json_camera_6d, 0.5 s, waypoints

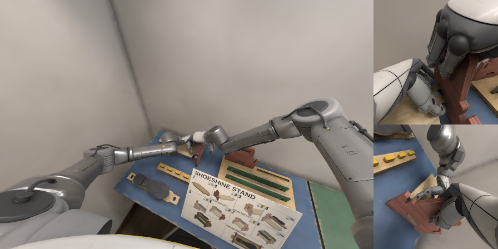R 85 125 808, 20 42 89, -92 -22 32, 9, tips 16 35 135, 24 60 136, 6 61 135, -11 61 131. L 70 166 866, 60 73 33, -42 64 -64, 53, tips 11 -3 134, 16 -99 136, 7 -47 80, -11 -44 71. Base. Camera 804, 0 -70 -71
{"right": {"position": [0.085, 0.125, 0.808], "rotation": [-0.326, 0.882, -0.341, -0.923, -0.220, 0.315], "gripper": 0.009, "thumb": [0.016, 0.035, 0.135], "index": [0.024, 0.060, 0.136], "middle": [0.006, 0.061, 0.135], "ring": [-0.011, 0.061, 0.131]}, "left": {"position": [0.070, 0.166, 0.866], "rotation": [0.676, -0.251, -0.693, -0.421, 0.640, -0.643], "gripper": 0.053, "thumb": [0.011, -0.003, 0.134], "index": [0.016, -0.099, 0.136], "middle": [0.007, -0.047, 0.080], "ring": [-0.011, -0.044, 0.071]}, "base": [0.000, 0.000, 0.000]}

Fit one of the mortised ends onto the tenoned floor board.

{"right": {"position": [0.085, 0.127, 0.810], "rotation": [-0.324, 0.881, -0.344, -0.924, -0.218, 0.314], "gripper": 0.000, "thumb": [0.014, 0.066, 0.123], "index": [0.021, 0.036, 0.125], "middle": [0.006, 0.057, 0.134], "ring": [-0.011, 0.057, 0.130]}, "left": {"position": [-0.083, 0.091, 0.909], "rotation": [0.784, -0.144, -0.604, -0.430, 0.576, -0.695], "gripper": 0.053, "thumb": [0.011, -0.003, 0.134], "index": [0.017, -0.098, 0.135], "middle": [0.007, -0.047, 0.080], "ring": [-0.011, -0.044, 0.071]}, "base": [0.000, 0.000, 0.000]}
